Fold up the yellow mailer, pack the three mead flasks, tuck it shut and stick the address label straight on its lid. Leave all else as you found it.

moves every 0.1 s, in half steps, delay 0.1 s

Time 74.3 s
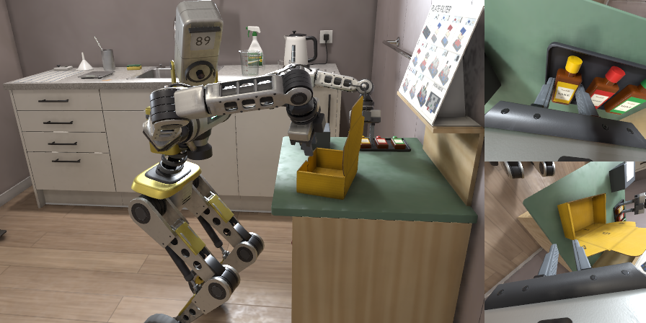C521 R541593497523582552534443575028e457558478 L613638626495594466599500487041e550578673

hold
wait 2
L500468500
L498434499
L485416493500490500500
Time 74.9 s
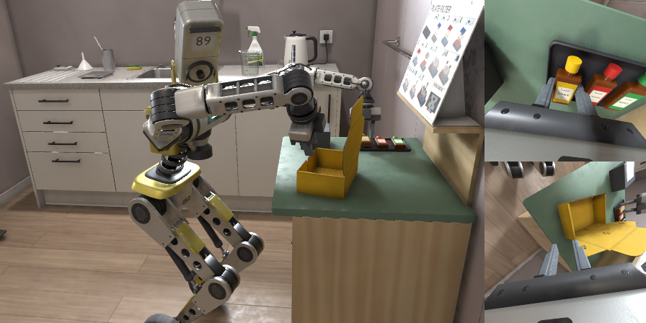C521 R541593497523582552534443575028e457558478 L613633626495594466599500487039e549577673

L465420486500478500500
L440436479500460500500
L418454471500446500500e450486568
L407468465500440500500
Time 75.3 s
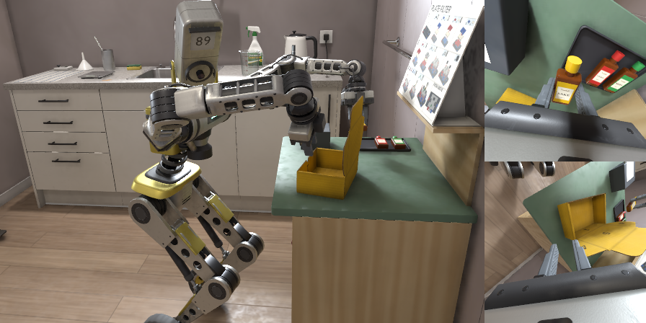C521 R541593497523582552534443575028e457558478 L603618623503594466600500509039e543570681

L404478465499440502500
L401486466499438502500e471508536
L401494466499436502500e479504522
L403506467499436502500
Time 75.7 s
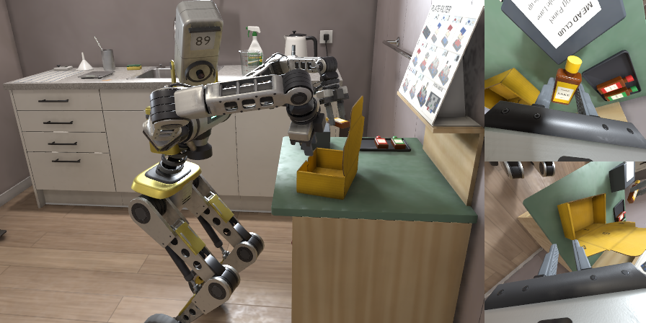C521 R541592497523582552534443575028e457558478 L582613616519594471585499553039e534570692

R500500500 L408514471500442503500
L441510483500464503500
hold
L498500499499498502500
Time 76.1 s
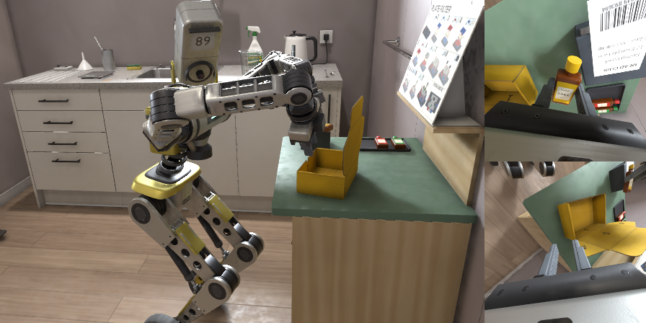C521 R541593497523582552534443575028e457559478 L566615611527594479562499578039e532567693

hold
hold
B500500499
B500500492
B501500480
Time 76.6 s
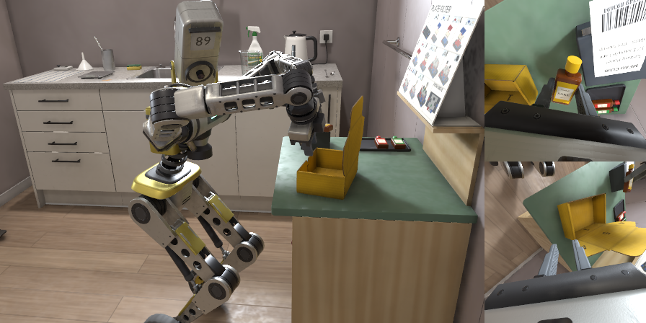C521 R540592497524582552534443575028e457558478 L566615611527594479562500578039e533567692

R498500499 B501500466
L501500498 B502500453
R497500497 B502500442
L500500497 B503500434
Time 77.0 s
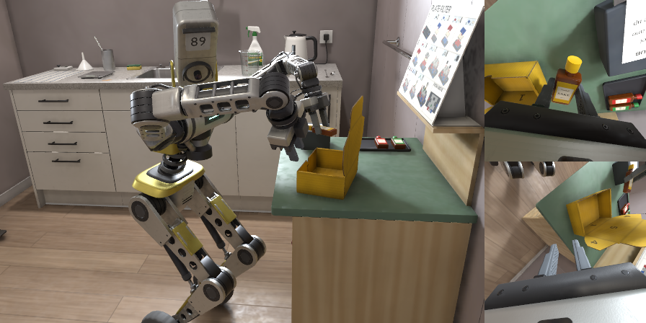C521 R528592487530582549543443570028e446559478 L568615597524594476571500570039e542567684

B503500430
B503500428
B502500429
B502499434
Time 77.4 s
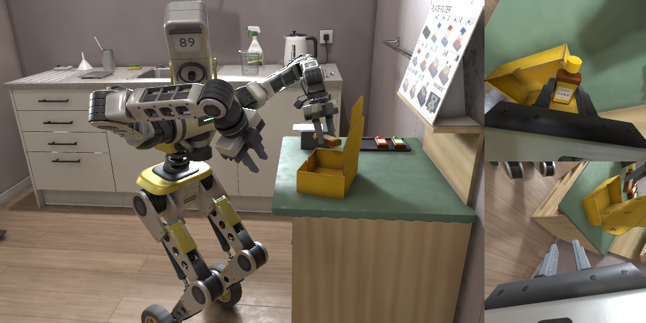C521 R504593471539582542557443559028e421559480 L566615570518594471585500553039e559567661

B502499442
B502500451
B502501463
R502500501 L500498503 B501500477
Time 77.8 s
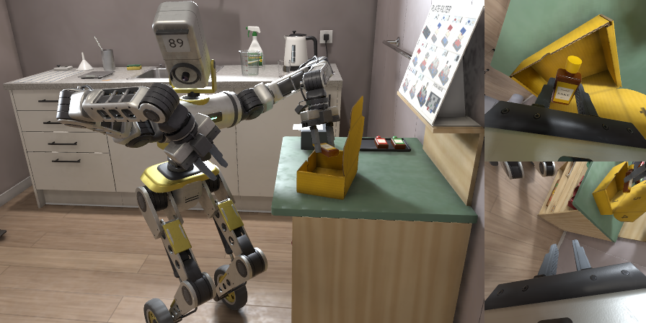C521 R482593463546582534566443549028e401559487 L560615550513594469592500538039e570567639

B500500491
R502500501 L500498503
hold
hold
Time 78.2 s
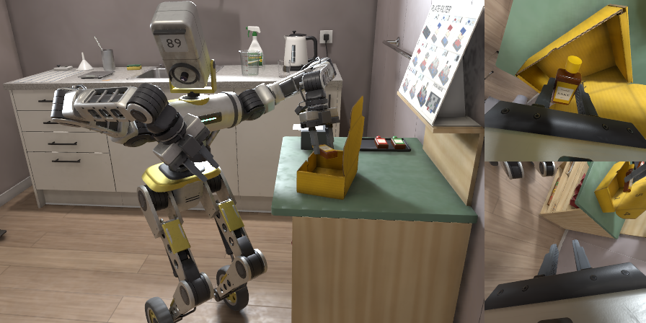C521 R479593463547582533567443547028e397559489 L559615548512594468593500536039e572567635

R500500500
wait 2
L501504483500474500500
L501508464500448500500
L500508459500438500500
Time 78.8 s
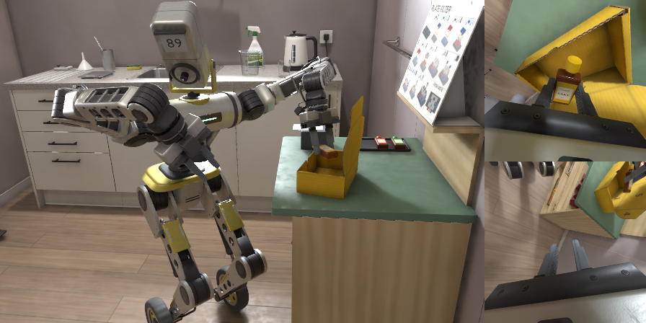C521 R479592463547582533567443547028e397559489 L559616547514594469590500543039e572566633

L500508462498438499500e487454425
L502510460498438499500e482458424
L499516463500440500500e482470424
L500538474500456500500e490490440
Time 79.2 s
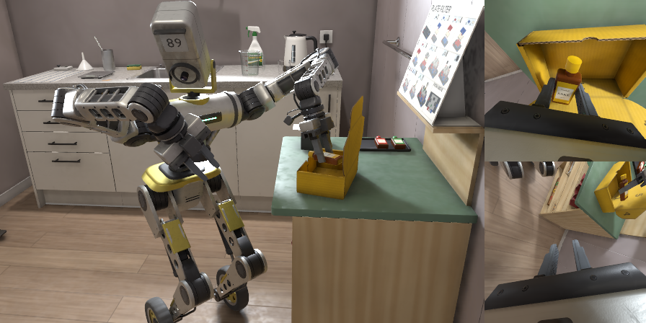C521 R479592463547582533567443547028e397558489 L559618538527594479561500579039e569556616

L501560486497476500500e502510460
L499570494497490500500e516534474
R500500500 L498566499e520542482
L500552500500500500500
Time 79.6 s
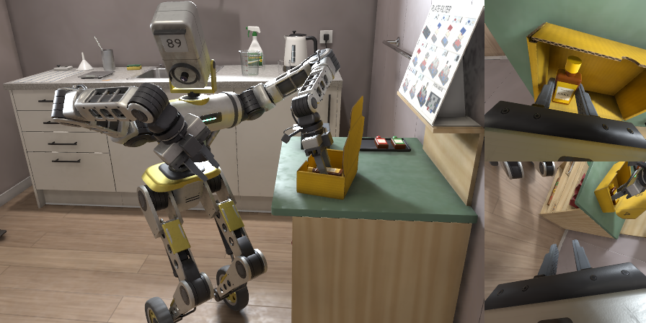C521 R479592463547582533567443547028e397558489 L559629534531594485541500591039e569558606

L500534500
L499516502
L499504502500500500510
L500500500500500500509
